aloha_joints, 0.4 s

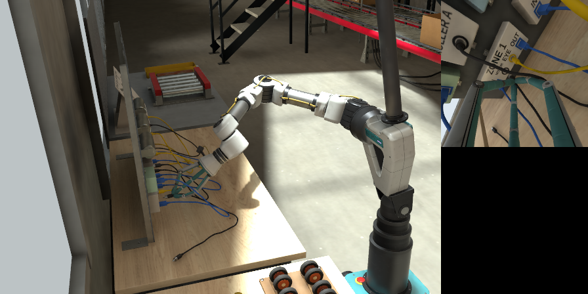R joints 116 43 -107 98 -133 56 74, 814 -164 93, 83 0 -56, -56 1 -83, 3, tips 0 -6 198, 8 3 200, -8 3 200. Torso joints 212. Base. Camera 933 1355 986, -18 -89 -43, -97 23 -7
[2.030, 0.749, -1.864, 1.718, -2.323, 0.974, 1.298, 0.01, 0.000, -0.006, 0.198, 0.008, 0.003, 0.200, -0.008, 0.003, 0.200, 0.212, 0.000, 0.000, 0.000]

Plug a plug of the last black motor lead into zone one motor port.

[2.030, 0.749, -1.864, 1.718, -2.323, 0.974, 1.297, 0.00, 0.000, -0.004, 0.198, 0.001, 0.001, 0.198, -0.002, 0.001, 0.198, 0.212, 0.000, 0.000, 0.000]
